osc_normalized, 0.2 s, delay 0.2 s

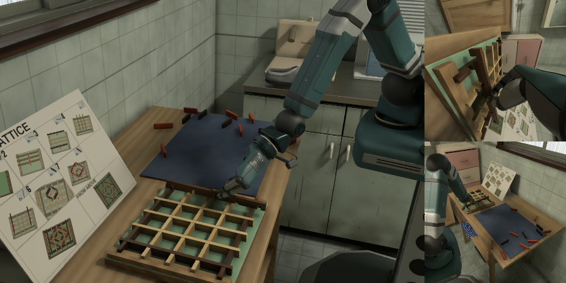R 395 491 67, 69 15 -71, -17 98 4, 0, tips 16 37 124, 17 55 125, 6 42 63. Base. Camera 24 1308 662, 39 -80 -45, -90 -45 1

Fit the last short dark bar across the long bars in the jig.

[0.007, -0.008, 0.010, -0.004, -0.006, -0.001, 1.00, 0.000, 0.000, 0.000, 0.000, 0.000, 0.000, 0.000, 0.000, 0.000, 0.000, 0.000, 0.000]
